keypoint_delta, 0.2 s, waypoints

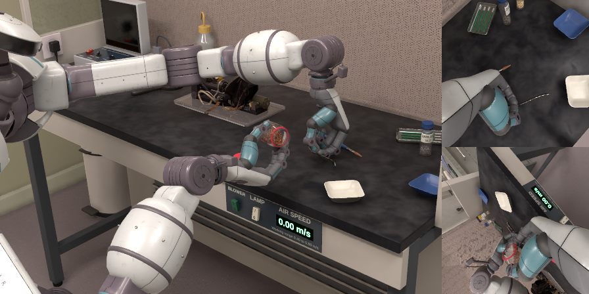R 89 621 1374, 51 -41 75, 50 85 13, 44, tips 22 23 153, 30 87 154, 5 88 154. L 198 719 1482, -53 73 -43, -67 -67 -32, 0, tips 24 -49 133, 28 -65 136, 9 -55 84. Camera 744, -2 42 91, 100 5 0

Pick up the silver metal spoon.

R500500500507512502492487498t502532492i500481495m500487496 L505495501499500500499500500t500501500i500499500m500500500
